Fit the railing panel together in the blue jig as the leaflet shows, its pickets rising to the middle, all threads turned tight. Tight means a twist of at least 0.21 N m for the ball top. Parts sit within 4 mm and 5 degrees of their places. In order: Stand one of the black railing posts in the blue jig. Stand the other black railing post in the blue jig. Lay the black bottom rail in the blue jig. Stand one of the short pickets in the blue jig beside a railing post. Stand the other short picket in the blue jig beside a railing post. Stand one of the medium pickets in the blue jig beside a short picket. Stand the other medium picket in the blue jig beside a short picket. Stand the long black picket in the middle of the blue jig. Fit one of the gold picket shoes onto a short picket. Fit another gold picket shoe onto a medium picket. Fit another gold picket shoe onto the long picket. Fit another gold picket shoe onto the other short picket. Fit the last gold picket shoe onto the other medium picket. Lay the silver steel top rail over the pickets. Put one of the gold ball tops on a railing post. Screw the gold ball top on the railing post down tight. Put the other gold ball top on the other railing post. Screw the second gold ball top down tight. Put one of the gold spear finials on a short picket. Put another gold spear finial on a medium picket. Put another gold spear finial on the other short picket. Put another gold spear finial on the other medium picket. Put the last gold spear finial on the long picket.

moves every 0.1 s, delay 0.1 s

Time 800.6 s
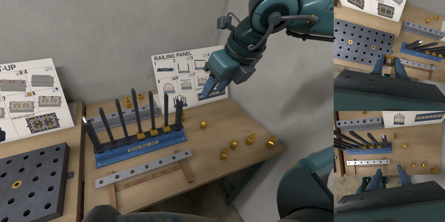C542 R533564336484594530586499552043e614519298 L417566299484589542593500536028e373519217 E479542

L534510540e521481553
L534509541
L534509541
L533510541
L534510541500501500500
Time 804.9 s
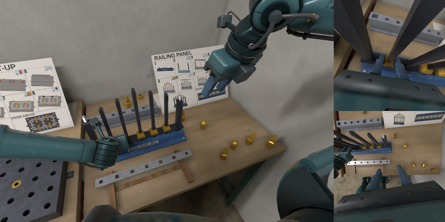C542 R533564336483594530586499552043e614519298 L451625341476569568594499534030e408543279 E479542

R500475500 L500498500
R500465500e498494501 L502489495e500490500
R500461500e495483498 L504478489e498482499
R500467500 L507472481499500500500e497480497
R499475499 L510471473498501500500e494478495
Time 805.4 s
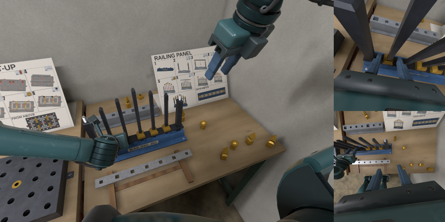C542 R533549336484594530586499552043e612515298 L452619338476569568594499534043e408539279 E479542

R500488500 L513478464496501499500e497482496
L515483458494502499500
R500500500 L509483455492502499500
L499478457492502498500
L486474463492502498500e475474475
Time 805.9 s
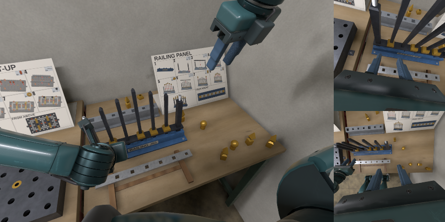C542 R533544336484594530586499552043e611512297 L457607317479576561595501531043e404530276 E479542

L476472470492503498500e469470464
L469471477492503498500
L465470481492503498500
R500500500 L463470484493502498500
L463470484493502498500
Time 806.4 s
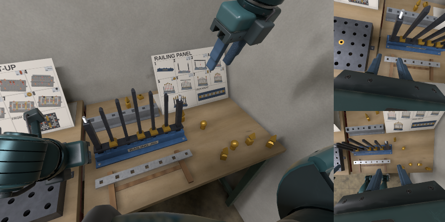C542 R533544336484594530586499552043e611512297 L443592303485585551597501526043e388517255 E479542

L464470484493502498500e476494439
L464470484493502498500e482499442
L463470484493503499500e485506445
L463471484493503499500e489511451
L464471484494502499500e493513458
